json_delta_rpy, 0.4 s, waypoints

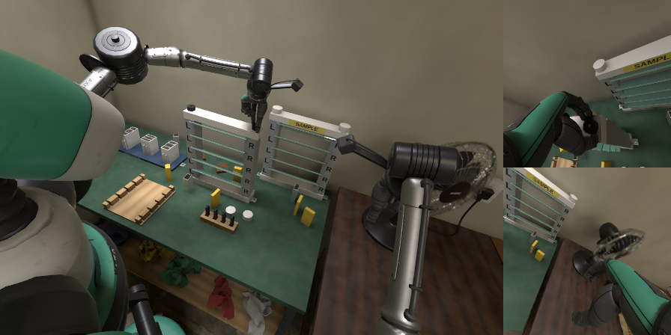R 599 -174 361, 1 -3 -100, 96 27 1, 66, tips 15 6 125, 23 87 126, 6 87 126, -10 40 66, -21 39 60. L 616 280 341, 1 -1 -100, -50 -87 0, 34, tips 15 -22 125, 24 -71 125, 6 -71 125, -10 -40 66, -21 -39 60. Base. Camera 159 -281 721, 50 61 -62, 82 -57 10

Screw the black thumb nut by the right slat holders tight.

{"right": {"position": {"x": -0.1, "y": 0.4, "z": 0.2}, "thumb": {"thumb_x": 0.0, "thumb_y": 0.1, "thumb_z": 0.0}, "index": {"index_x": 0.4, "index_y": 0.2, "index_z": 0.0}, "middle": {"middle_x": 0.5, "middle_y": 0.2, "middle_z": 0.0}, "ring": {"ring_x": -0.1, "ring_y": 0.1, "ring_z": -0.7}, "little": {"little_x": 0.2, "little_y": 0.0, "little_z": 0.1}}, "left": {"position": {"x": 0.3, "y": -0.6, "z": -0.7}, "rotation": {"roll": 0.1, "pitch": 0.6, "yaw": 44.0}, "thumb": {"thumb_x": -0.2, "thumb_y": -0.1, "thumb_z": 0.0}, "index": {"index_x": -0.4, "index_y": 0.0, "index_z": 0.0}, "middle": {"middle_x": 0.0, "middle_y": 0.2, "middle_z": -0.1}, "ring": {"ring_x": 0.0, "ring_y": 0.0, "ring_z": 0.1}, "little": {"little_x": 0.2, "little_y": -0.1, "little_z": 0.0}}, "base": {"forward": -0.1, "left": -0.1, "turn_left": 0.0}}
